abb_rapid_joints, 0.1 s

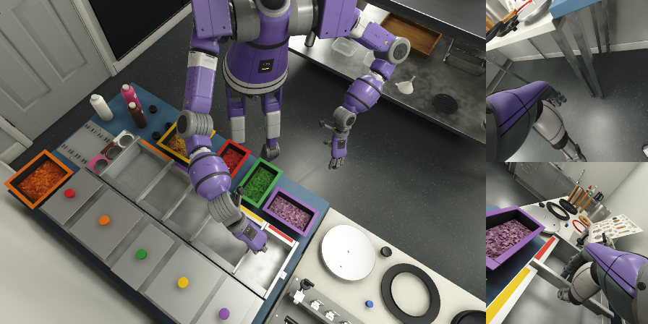R joints 62 20 -31 57 57 -62 -37, 623 -157 932, 5 0 -100, 71 70 3, 17, tips 15 31 125, 23 62 126, 6 62 125, -10 40 66. L joints 29 66 -73 109 15 -44 72, 273 279 750, -25 0 -97, -97 1 25, 96, tips 15 12 123, 21 -106 124, 4 -106 125, -13 -107 122. Torso joints 518. Base. Camera 797 -259 1894, -43 11 -89, 19 98 3
T_ROB_R: MoveAbsJ [61.5,20.5,-31.3,57.1,56.5,-62.5,-36.7], vmax, fine, tool0;
T_ROB_R: g_MoveTo 16.5;
T_ROB_R: Set_thumb [15.2,30.6,124.8];
T_ROB_R: Set_index [23.4,62.1,125.6];
T_ROB_R: Set_middle [6.1,62.2,125.2];
T_ROB_R: Set_ring [-9.8,40.3,65.9];
T_ROB_L: MoveAbsJ [29.5,65.9,-72.7,109.2,14.7,-44.3,72.1], vmax, fine, tool0;
T_ROB_L: g_MoveTo 96.0;
T_ROB_L: Set_thumb [15.1,12.0,123.1];
T_ROB_L: Set_index [21.1,-105.7,124.2];
T_ROB_L: Set_middle [4.0,-106.2,125.3];
T_ROB_L: Set_ring [-12.5,-106.9,121.5];
Set_torso [518.4];
Set_base [0.0,0.0,0.0];

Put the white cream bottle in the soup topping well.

T_ROB_R: MoveAbsJ [61.2,23.8,-30.4,64.5,56.3,-66.9,-31.9], vmax, fine, tool0;
T_ROB_R: g_MoveTo 27.9;
T_ROB_R: Set_thumb [15.2,23.6,124.8];
T_ROB_R: Set_index [23.4,70.1,125.6];
T_ROB_R: Set_middle [6.1,70.2,125.2];
T_ROB_R: Set_ring [-9.9,41.0,65.2];
T_ROB_L: MoveAbsJ [29.5,65.9,-72.7,109.3,14.6,-44.4,72.2], vmax, fine, tool0;
Set_base [-0.1,-0.1,0.0];
